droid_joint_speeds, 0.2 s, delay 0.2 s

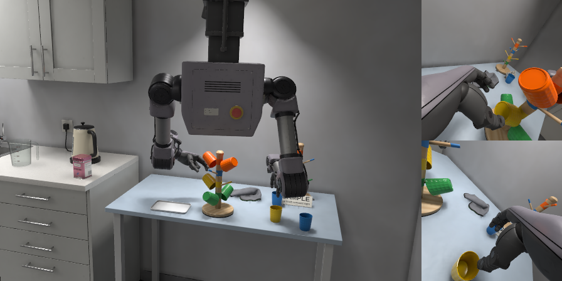R joints -32 6 127 6 -50 -1, 327 -281 948, 14 1 -99, 99 8 14, 73, tips 15 3 125, 25 91 126, 5 91 126, -11 40 66, -27 38 60. L joints 20 3 81 64 -93 -8, 477 82 995, -54 -63 -56, -79 61 7, 64, tips 15 -7 124, 24 -86 125, 5 -86 125, -11 -40 66, -27 -38 59. Torso joints 616. Base. Camera -1390 22 1568, 98 1 -22, 2 -100 3

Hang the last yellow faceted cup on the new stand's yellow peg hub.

[-0.04, 0.01, -0.04, 0.02, -0.13, -0.04, 0.23, 0.000, 0.000, 0.000, 0.000, 0.000, 0.000, 0.000, 0.000, 0.000, 0.000, 0.000, 0.000, 0.000, 0.000, 0.000, 0.16, -0.01, 0.16, 0.16, -0.01, -0.77, 0.34, 0.000, 0.000, 0.000, 0.000, 0.000, 0.000, 0.000, 0.000, 0.000, 0.000, 0.000, 0.000, 0.000, 0.000, 0.000, 0.000, 0.000, 0.000, 0.00]
